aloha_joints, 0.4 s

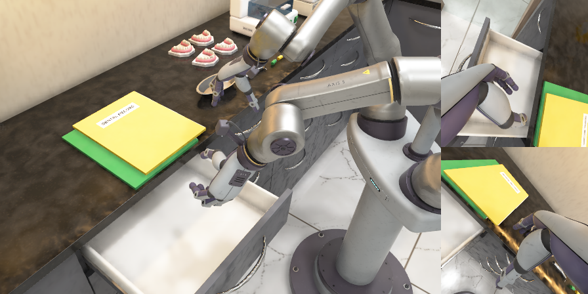R joints -36 39 87 -50 70 91, 550 -59 1011, -15 0 -99, 80 -59 -12, 106, tips 16 -12 136, 28 115 137, 6 116 138, -18 116 134. L joints -7 32 83 -10 35 103, 666 188 1006, 40 -78 -47, -32 -61 73, 56, tips 17 -15 137, 26 -87 138, 6 -88 138, -15 -89 134. Camera 698 764 1592, -10 -74 -66, -99 13 0
[-0.127, 0.558, 1.452, -0.177, 0.607, 1.790, 0.53, 0.017, -0.015, 0.137, 0.026, -0.087, 0.138, 0.006, -0.088, 0.138, -0.015, -0.089, 0.134, -0.635, 0.673, 1.516, -0.874, 1.230, 1.590, 1.00, 0.016, -0.012, 0.136, 0.028, 0.115, 0.137, 0.006, 0.116, 0.138, -0.018, 0.116, 0.134]

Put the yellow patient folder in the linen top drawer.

[-0.103, 0.670, 1.355, -0.074, 0.582, 1.978, 0.53, 0.017, -0.016, 0.137, 0.026, -0.087, 0.138, 0.005, -0.088, 0.138, -0.015, -0.088, 0.134, -0.628, 0.774, 1.476, -0.912, 1.272, 1.752, 1.00, 0.016, -0.012, 0.136, 0.028, 0.115, 0.137, 0.005, 0.116, 0.138, -0.018, 0.116, 0.134]
